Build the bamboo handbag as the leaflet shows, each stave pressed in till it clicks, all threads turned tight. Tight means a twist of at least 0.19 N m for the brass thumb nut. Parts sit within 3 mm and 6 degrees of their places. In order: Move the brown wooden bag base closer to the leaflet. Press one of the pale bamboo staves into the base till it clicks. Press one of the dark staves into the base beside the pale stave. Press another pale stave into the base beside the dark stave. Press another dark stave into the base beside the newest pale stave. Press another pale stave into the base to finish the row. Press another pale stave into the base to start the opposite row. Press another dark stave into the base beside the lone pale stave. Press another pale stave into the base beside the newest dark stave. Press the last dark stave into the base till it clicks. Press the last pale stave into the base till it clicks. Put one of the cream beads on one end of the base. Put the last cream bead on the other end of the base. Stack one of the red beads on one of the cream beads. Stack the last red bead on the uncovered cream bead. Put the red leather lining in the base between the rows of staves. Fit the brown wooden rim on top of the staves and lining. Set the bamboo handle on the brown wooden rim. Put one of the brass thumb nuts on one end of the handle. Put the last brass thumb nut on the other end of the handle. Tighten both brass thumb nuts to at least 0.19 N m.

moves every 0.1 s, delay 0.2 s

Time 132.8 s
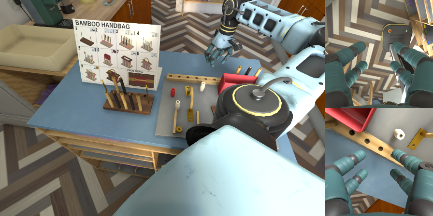C554 R565604395498600501410499457039t518472631i519528631m481528631r481472631e591547323 L403550224500600500562500579040t519528631i519472631m481472631r481528631e412523153 E449554

R555507506e500505500
R533512503
R514511501
hold
hold
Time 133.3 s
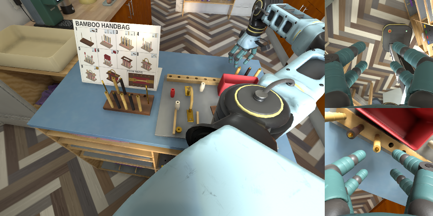C554 R590607398499600500410499457039t518472631i519528631m481528631r481472631e592549321 L402551224500600500562500578040t519528631i519472631m481472631r481528631e411523153 E449554

hold
R500499498500500499500
hold
R500501499t501506500i500494500m500494500r500506500
R499511499t501512500i500488500m500488500r500512500
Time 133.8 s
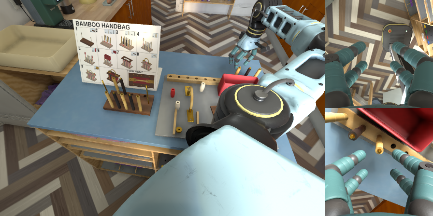C554 R591608399500600501410500457039t518472631i519528631m481528631r481472631e592549322 L402551224500600500562500579040t519528631i519472631m481472631r481528631e412523153 E449554

R499522498t500512500i500488500m500488500r500512500
R499520498t500511500i500488500m500488500r500512500
Rt500503499i500495499m500495499r500505499
R500502498500500500500t500504500i500496500m500496500r500504500
Rt500503499i500496499m500497499r500503499
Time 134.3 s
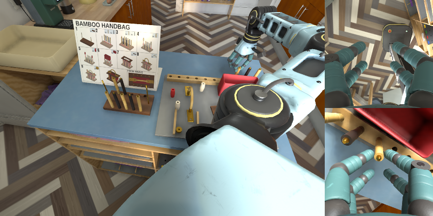C554 R590614398500600500410500457012t519486631i519515631m481514631r481486631e592550322 L402551224500600500562500579040t519528631i519472631m481472631r481528631e412523153 E449554

Rt500506498i500492497m500493497r500508497
hold
Rt500506498i500491497m500494498r500506498
Ri500491497m500497499
hold
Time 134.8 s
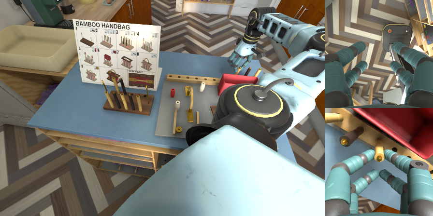C554 R590615398500600500410500457009t519488631i519514631m481507628r481493629e592550322 L402551224500600500562500579040t519528631i519472631m481472631r481528631e412523153 E449554

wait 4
R499499498
hold
hold
hold
R500489499t500508497i500487494m500494497r500506497
R500480499t500517492i500473486m500481490r500519489
R500470499t500526485i500461473m500469478r500531477
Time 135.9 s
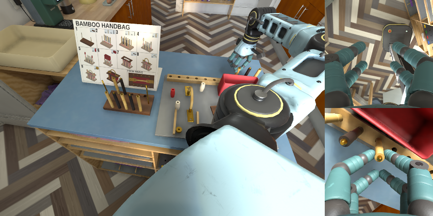C554 R590615398500600500410500457009t519488631i519514631m481507629r481494629e592550322 L402551224500600500562500579040t519528631i519472631m481472631r481528631e412523153 E449554

R496467498t500528483i500459469m500467474r500533474
R477468499t500528483i500459469
R454474500r500532473e496500506
R432485502499500500500i500459468
R420495502
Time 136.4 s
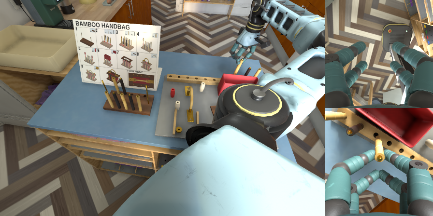C554 R588603398500600501410500457006t519490630i519512631m481505628r481495628e592548321 L402551224500600500562500579040t519528631i519472631m481472631r481528631e412523153 E449554

R414501501
R413504498
R413504496
R413504493
R413503490
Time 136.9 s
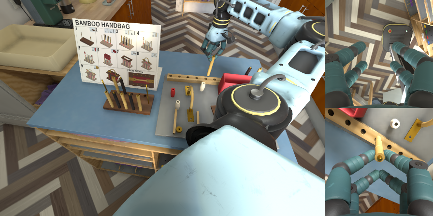C555 R551600398501600500409501457006t519490630i519512631m481505628r481496628e586548329 L403550224500600500562500579040t519528631i519472631m481472631r481528631e412523153 E449554

R413504487
R414504484
R415504482
R416504479e453508525
R417503477e448507522
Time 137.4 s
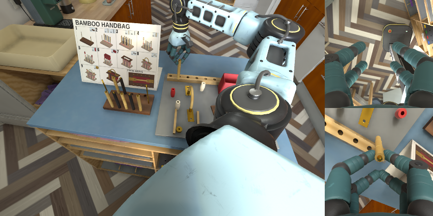C555 R514602393501600500409501457006t519490630i519512631m481505628r481496628e572551341 L403550224500600500562500579040t519528631i519472631m481472631r481528631e412523153 E449554

R417503474e445503519
R418503472e441504515
R422503472
R429505474500501501500
R449510480
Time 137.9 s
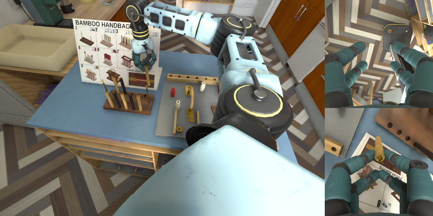C555 R477604382501600500409501457006t519490630i519512631m481505628r481496628e549554350 L403550224500600500562500579040t519528631i519472631m481472631r481528631e412523153 E449554

R470514488
R488512495
hold
hold
hold
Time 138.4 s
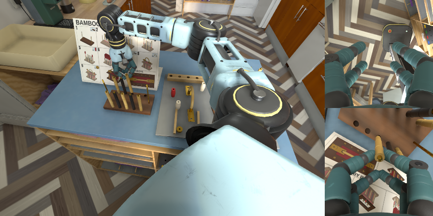C554 R460608376501600499409501458006t519490630i519512631m481505628r481496628e532556351 L403550224500600500562500579040t519528631i519472631m481472631r481528631e413523153 E449554

hold
hold
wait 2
R502499500
hold
hold
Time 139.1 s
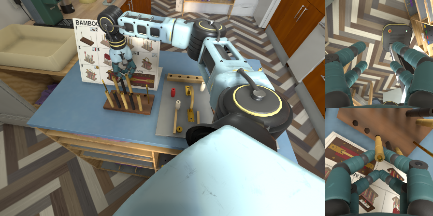C554 R460609376500600499409500458006t519490630i519512631m481505628r481496628e532556351 L403550224500600500562500579040t519528631i519472631m481472631r481528631e412523153 E449554

hold
R502505500500500502500
R504509501500500503500
R504509501
hold
hold
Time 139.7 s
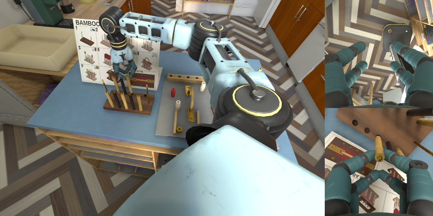C554 R460609376499600499409499458006t519490630i519512631m481505628r481496628e534557351 L403550224500600500562500579040t519528631i519472631m481472631r481528631e413523153 E449554

hold
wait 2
R500500499499500501500
R500502498
R500505499
R500507499
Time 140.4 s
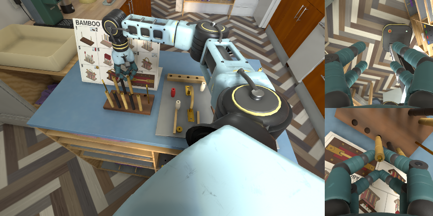C554 R461611376498600499409497458006t519490630i519512631m481505628r481496628e534557351 L403550224500600500562500579040t519528631i519472631m481472631r481528631e412523153 E449554

R501506499
hold
hold
hold
R501500499
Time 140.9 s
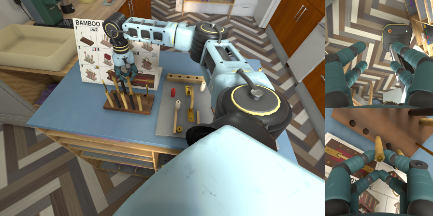C554 R460614376497600498409497458006t519490630i519512631m481505628r481496628e534558351 L403550224500600500562500579040t519528631i519472631m481472631r481528631e413523153 E449554

R500504499
R500509499
R500511499
R501511499
Rt500526485r500532474
hold
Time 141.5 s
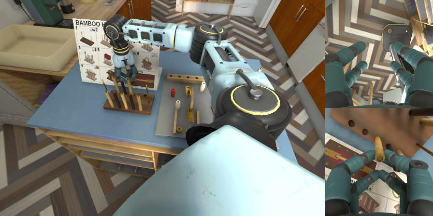C554 R460615376497600498409496458006t519490630i519512631m481505628r481496628e534559351 L403550224500600500562500579040t519528631i519472631m481472631r481528631e412523153 E449554

Rt500527483i500459469
hold
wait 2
R501505500t500515493i500476488m500482489r500518489
R501501500t500500501i500501500m500501500r500501500
R501492500t500498500i500502500m500502500r500498500
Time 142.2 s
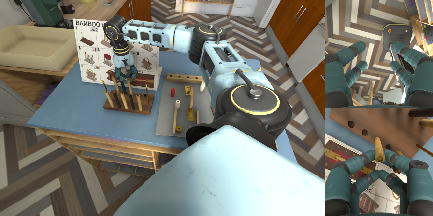C554 R460616377497600498409496458006t519490629i519512630m481505628r481496628e533559352 L402550224500600500562500579040t519528631i519472631m481472631r481528631e412523154 E449554

R503481501t500496500i500504500m500504500r500496500
R512467501501500500500t500490500i500510500m500511501r500487501
R526461501t500483500i500514500m500517502r500482502
R549470504501500499500t500488501i500510500m500516502r500483502
R569485508501500498500
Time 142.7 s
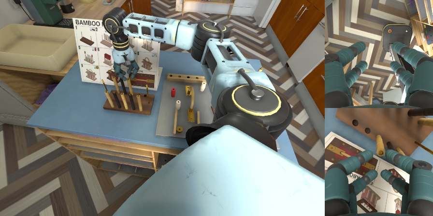C555 R462609376497600498409497458022t519481630i519520631m481513629r481487629e535557351 L403550224500600500562500579040t519528631i519472631m481472631r481528631e413523153 E449554

R583496510501500497500i500502500m500506501r500494501
R588500511
R589500511
R588500510r500499500
R588499510m500501500
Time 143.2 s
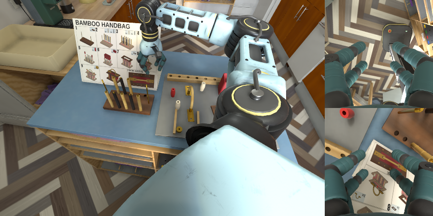C555 R493603381499600501409499458039t519472631i519528631m481527631r481473631e559553347 L403550224500600500562500579040t519528631i519472631m481472631r481528631e412523153 E449554

R588499510
R588499510500500498500
R588500510e535493465
R588500510
R588500510
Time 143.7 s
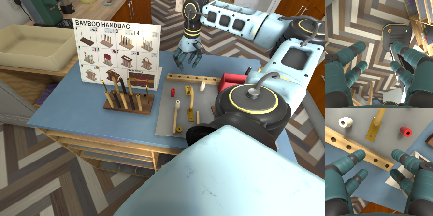C554 R530603387499600500409500458039t519472631i519528631m481528631r481472631e582548333 L403550224500600500562500579040t519528631i519472631m481472631r481528631e412523153 E449554

R587500510
R587499510
R587499510e509500486
R587499509e505502493
R584500509e501505498
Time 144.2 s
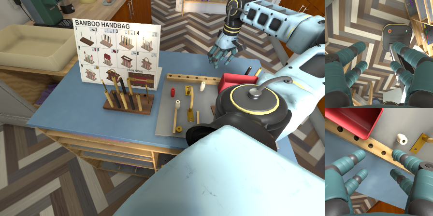C554 R568603393500600500409500458039t519472631i519528631m481528631r481472631e593545321 L402550224500600500562500579040t519528631i519472631m481472631r481528631e412523153 E449554

R577502508501500499500e497503505
R556507506
R534512503
R515511501
hold
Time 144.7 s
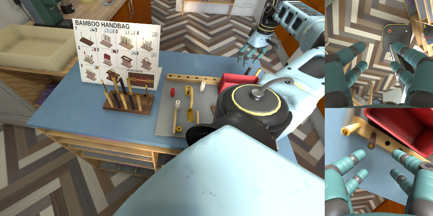C554 R600605397499600500409499458039t519472631i519528631m481528631r481472631e593547320 L402550224500600500562500579040t519528631i519472631m481472631r481528631e412523153 E449554

hold
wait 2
R500499499
hold
R499499498
hold
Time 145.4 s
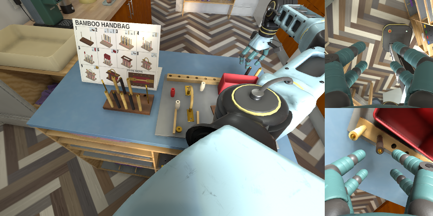C554 R603607398500600501409501458039t519472631i519528631m481528631r481472631e592547321 L402550224500600500562500579040t519528631i519472631m481472631r481528631e412523153 E449554

hold
hold
R500511498t500506500i500494500m500494500r500506500
R500522498499499501500t500512500i500488500m500488500r500512500
R499521498t500512500m500488500r500512500
Rt500512500i500488500m500488500r500512500
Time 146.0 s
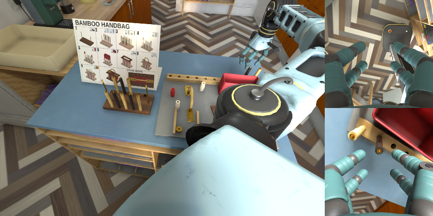C554 R602608397500600501409501458037t519473631i519527631m481527631r481473631e592547321 L402550224500600500562500579040t519528631i519472631m481472631r481528631e412523153 E449554

Rt500502499i500496499m500496499r500505499
Rt500505498i500491497m500491497r500509497
Rt500505498i500492497r500508497
Ri500493498
Rr500503499
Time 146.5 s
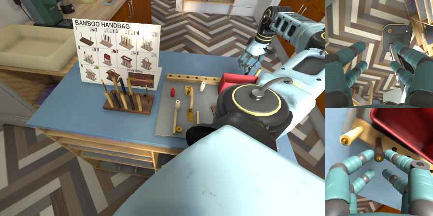C554 R602614397499600500410499457012t519486630i519514630m481513630r481488630e592548322 L402550224500600500562500579040t519528631i519472631m481472631r481528631e412523153 E449554

hold
hold
R500490499t500511495i500483492m500488494r500511494
R500481498t500520489i500469481m500475484r500524484
R500472498500500499500t500527484i500461471m500467475r500532475
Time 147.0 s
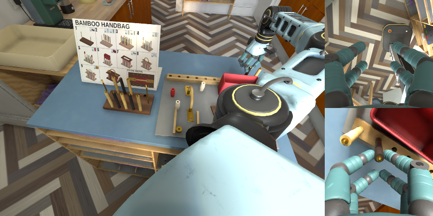C554 R602614397499600500410499457010t519487630i519513630m481508629r481493629e592548322 L402550224500600500562500579040t519528631i519472631m481472631r481528631e412523153 E449554

R498467498i500461471
R487459499e501495497
R472454500
R451465501
R433483501500501500500
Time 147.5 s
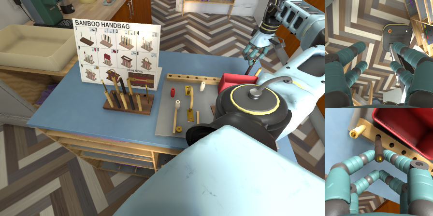C554 R601602397500600500410500457007t519489629i519512630m481505627r481495627e592546321 L402550224500600500562500579040t519528631i519472631m481472631r481528631e412523153 E449554

R421498501
R416505500
R415507498e487506518
R415508496
R416508493
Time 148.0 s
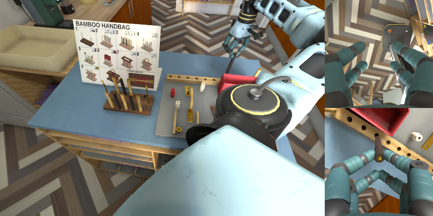C554 R577595398501600500409501458007t519489629i519512630m481505627r481495627e591546323 L403551224500600500562500579040t519528631i519472631m481472631r481528631e412523153 E449554

R416508491
R417508489
R417507486
R417508483
R418507481
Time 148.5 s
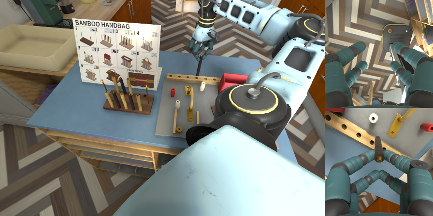C554 R537598395501600500409501458007t519489629i519512630m481505627r481495627e582548333 L403550224500600500562500579040t519528631i519472631m481472631r481528631e412523153 E449554

R419508479
R420507477
R420507475e452509522
R421507473e447508519
R425507474
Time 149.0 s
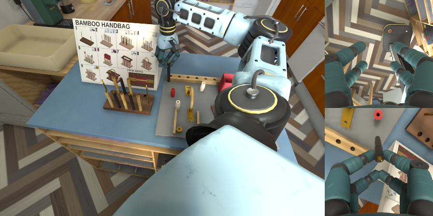C554 R502602387501600500409501458007t519489629i519512630m481505627r481495627e565553345 L403550224500600500562500579040t519528631i519472631m481472631r481528631e412523153 E449554

R433508475
R452512482
R472515489
R490512495
hold
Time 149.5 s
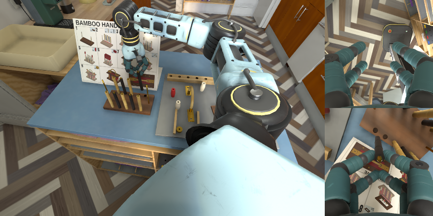C554 R471606376501600500409501458007t519489629i519512630m481505627r481495627e543557351 L403550224500600500562500579040t519528631i519472631m481472631r481528631e413523153 E449554

Rt500521489i500466477m500475482r500526482
Rt500515493i500473485m500482489r500519489
Rt500510496i500480490m500489494r500512494
R500501499500500501500
R502505500499500503500t500511496
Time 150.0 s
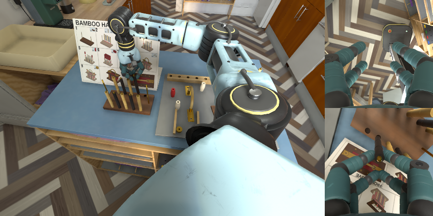C554 R468609374501600500409501458007t519489629i519512630m481505627r481495628e541558351 L403550224500600500562500579040t519528631i519472631m481472631r481528631e412523153 E449554

R503508501499500504500
R504507501499500504500
hold
hold
hold
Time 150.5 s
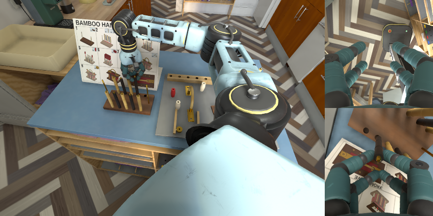C554 R469611375497600499409497458008t519488630i519512630m481505628r481494628e543559351 L403550224500600500562500579040t519528631i519472631m481472631r481528631e412523153 E449554

R499499499501500497500
R499500499501500495500
R499501498
R500502499
R501505499
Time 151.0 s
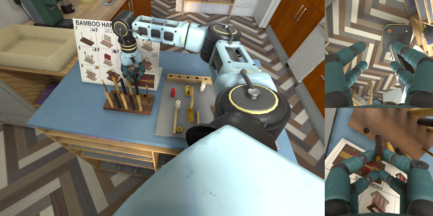C554 R468611375498600499409497458008t519488630i519512630m481505628r481494628e542559351 L403550224500600500562500579040t519528631i519472631m481472631r481528631e412523153 E449554

R501508499
R501507499
hold
hold
hold
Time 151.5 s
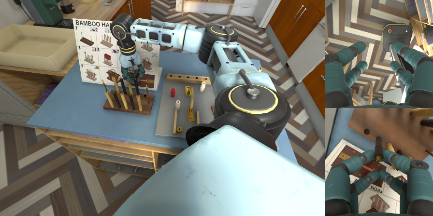C554 R468614375500600500409500458008t519488630i519512630m481505628r481494628e541560351 L403550224500600500562500579040t519528631i519472631m481472631r481528631e412523153 E449554

Rt500509496i500485493m500491495r500510495
Rt500503499i500495498m500497499r500503499
Rt500499500i500501500m500501500r500499500
Rt500497500i500503500m500503500r500497500
Rt500496500i500504500m500504500r500496500
hold
Rm500505501r500494501
Rt500498501m500506502r500493502
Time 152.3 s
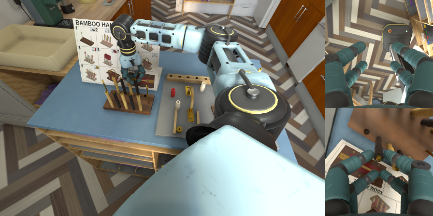C554 R468614375500600500409500458014t519485630i519515630m481509628r481492628e541560351 L403550224500600500562500579040t519528631i519472631m481472631r481528631e412523153 E449554

R501500499i500501501m500507502r500493502
Ri500502501r500495502
R502500498m500504501
Rr500498501
Rm500502501
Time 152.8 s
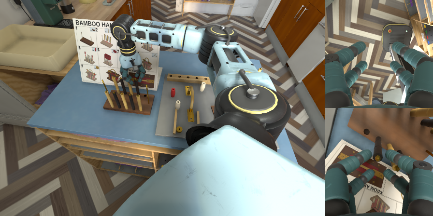C554 R468614375500600500409500458020t519482631i519518631m481516630r481483630e541560351 L403550224500600500562500579040t519528631i519472631m481472631r481528631e412523153 E449554

hold
Rr500499500
hold
R501500499501500500500
hold
Rt500505500i500495500m500495500r500505500
hold
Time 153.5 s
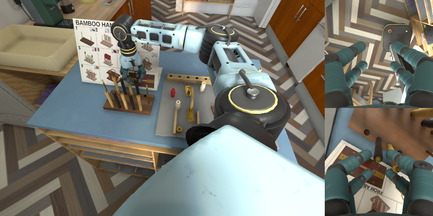C554 R469615375500600500409500458021t519481631i519519631m481519631r481481631e541560351 L403550224500600500562500579040t519528631i519472631m481472631r481528631e412523153 E449554

Rt500505500i500495500m500495500r500505500
Rt500504500i500495500m500495500r500505500
Rt500503499i500495499m500496499r500504499
Rt500505498i500491497m500493497r500507497
Ri500492496r500506497
